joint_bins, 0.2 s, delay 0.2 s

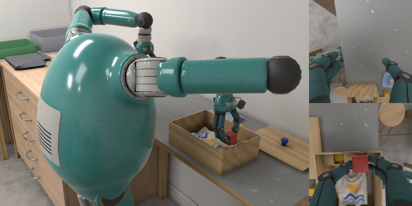R joints 83 79 -80 138 84 -91 -103, 305 -287 126, 2 -26 -97, -100 -1 -2, 31, tips 0 -24 146, 12 24 146, -12 23 146. L joints 80 84 -61 129 -79 89 59, 340 263 197, 0 0 -100, 100 -8 0, 105, tips 0 62 146, 12 -60 147, -12 -61 147. Torso joints 487. Base. Camera -504 -937 677, 55 73 -40, 80 -60 1

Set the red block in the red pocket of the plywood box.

124 127 126 128 123 130 128 33 128 128 128 128 128 128 128 128 128 128 128 128 128 128 128 128 214 128 128 128 128 128 128 128 128 128 128 128 128 128
